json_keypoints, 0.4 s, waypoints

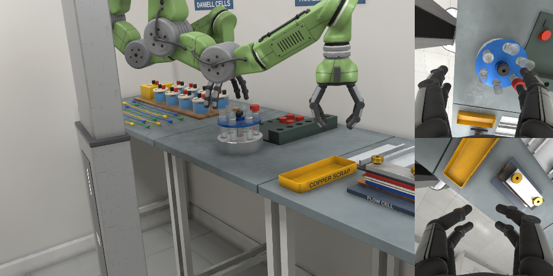R 338 -527 205, 0 0 -100, 79 -61 0, 42, tips 19 -28 146, 18 29 146, -18 29 147, -18 -29 147. L 298 -20 179, 0 0 -100, 94 34 0, 126, tips 18 74 147, 18 -74 147, -18 -73 147, -18 74 147. Base. Camera -345 -1391 508, 36 89 -29, 91 -40 -8
{"right": {"points": [338.6, -527.6, 325.3, 313.6, -508.6, 205.4, 362.8, -546.2, 205.1], "thumb": [18.9, -28.4, 146.2], "index": [18.4, 29.5, 146.4], "middle": [-18.4, 29.4, 146.8], "ring": [-18.4, -29.3, 146.6]}, "left": {"points": [297.8, -20.5, 299.4, 366.4, 4.7, 179.4, 229.2, -45.6, 179.4], "thumb": [18.3, 73.6, 147.0], "index": [18.4, -73.7, 146.9], "middle": [-18.4, -73.4, 146.7], "ring": [-18.4, 73.5, 146.7]}, "base": [0.0, 0.0, 0.000]}

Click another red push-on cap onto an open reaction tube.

{"right": {"points": [338.2, -527.8, 325.3, 313.1, -508.8, 205.4, 362.9, -546.0, 205.2], "thumb": [18.9, -27.7, 146.1], "index": [18.4, 29.5, 146.6], "middle": [-18.4, 29.7, 147.0], "ring": [-18.4, -29.9, 146.5]}, "left": {"points": [323.3, 11.5, 310.4, 380.7, 33.9, 190.8, 275.0, -26.3, 190.7], "thumb": [18.3, 58.1, 146.4], "index": [18.4, -57.9, 146.4], "middle": [-18.4, -56.1, 146.1], "ring": [-18.4, 56.2, 146.0]}, "base": [-0.1, 0.1, 0.000]}
